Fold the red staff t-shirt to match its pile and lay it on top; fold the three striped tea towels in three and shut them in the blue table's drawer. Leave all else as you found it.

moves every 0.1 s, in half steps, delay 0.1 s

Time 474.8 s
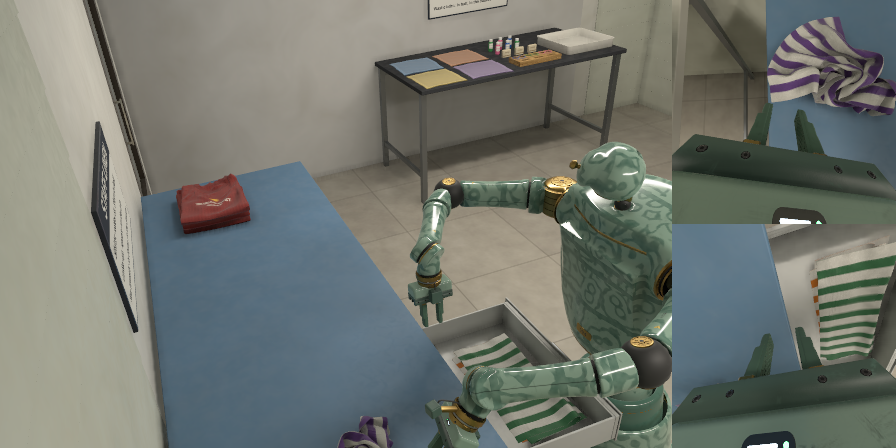C531 R545772569505599487595500532032e567711643 L525760445445581481489515598032e627704455

hold
hold
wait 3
L488518492505492509500
L476540481511484519503
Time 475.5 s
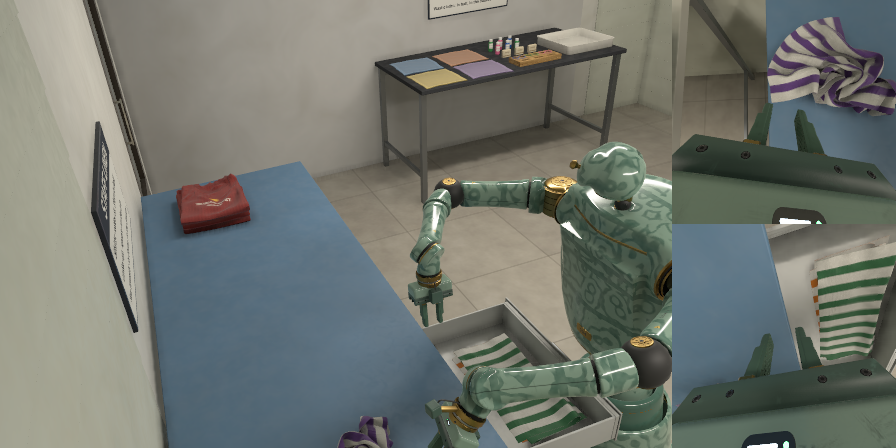C531 R545772569505599487595500532032e567711643 L524761444443580481487514598032e627706455

L469552477513482524500
L468550475513482524500
L468550475510480523500
L470548478510482523500
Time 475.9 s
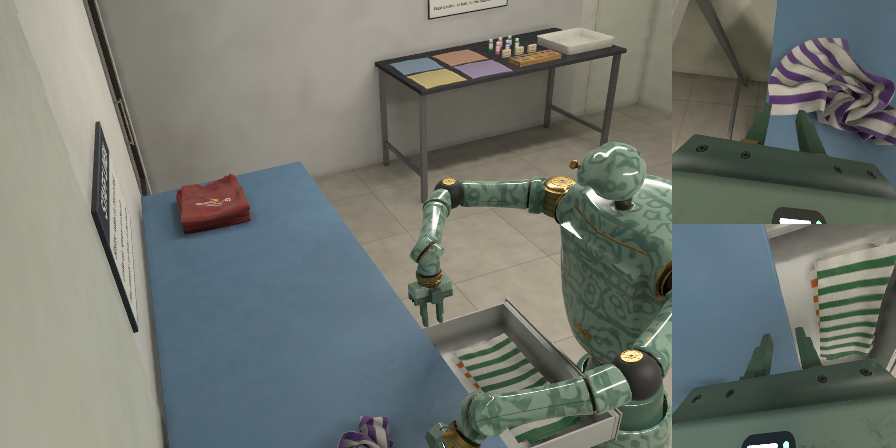C531 R545772569505599487595500532032e567711643 L518771439435573480474503597035e625714456

L478544484508488515500
L489540491
L493536495
L493534495
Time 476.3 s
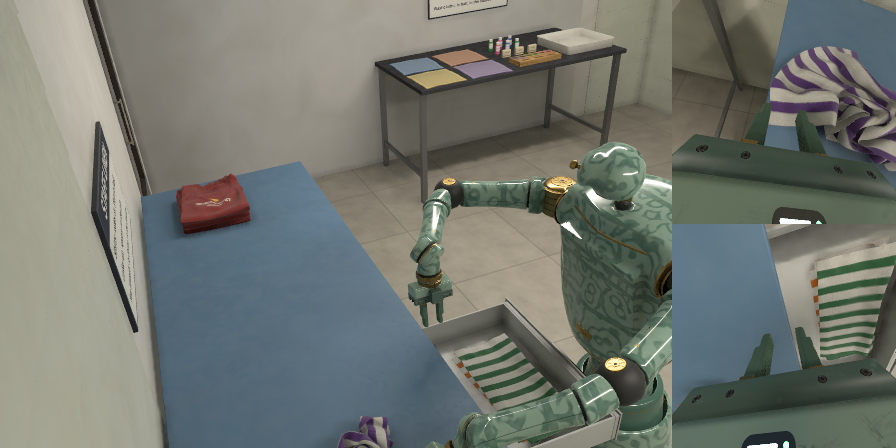C531 R545772569505599487595500532032e567711643 L514780436430568478467497594035e621723461

L496522498
hold
L502498499
hold
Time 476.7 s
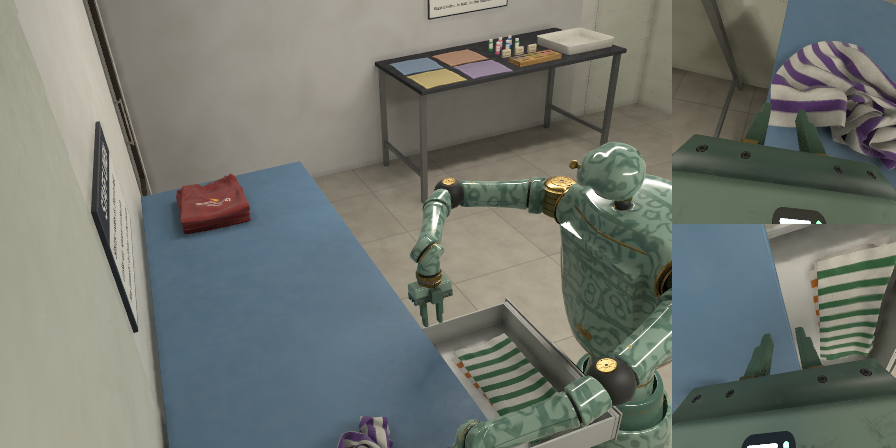C531 R545772569505599487595500532032e567711643 L513784436430568478467497594035e619727465

hold
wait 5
L502506499
L503514497
L500518497498502501500
